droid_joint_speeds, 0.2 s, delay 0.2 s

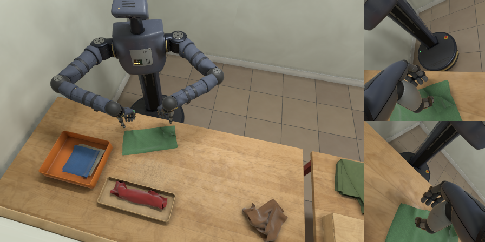R joints 97 35 -98 97 118 -88 -106, 464 -125 108, 25 -1 -97, -93 28 -24, 36, tips 15 21 124, 21 72 126, 4 73 125, -13 73 122, -28 75 109. L joints 86 34 -84 96 111 -97 -104, 467 124 108, 25 0 -97, 94 24 24, 36, tips 15 -21 124, 21 -72 125, 4 -72 125, -12 -73 121, -28 -75 109. Torso joints 617. Base. Camera 1190 128 1219, -53 5 -85, 11 99 -1

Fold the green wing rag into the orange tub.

[-0.02, -0.01, 0.01, -0.11, 0.03, 0.02, 0.11, 0.27, 0.000, -0.021, 0.000, 0.000, 0.023, 0.000, 0.000, 0.022, 0.000, 0.000, 0.022, 0.000, 0.002, 0.015, 0.000, -0.03, 0.02, 0.02, -0.01, -0.01, 0.12, 0.29, 0.27, 0.000, 0.023, 0.000, 0.000, -0.023, 0.000, 0.000, -0.022, 0.000, 0.000, -0.020, 0.000, 0.003, -0.015, 0.000, 0.000, 0.000, 0.000, 0.00]
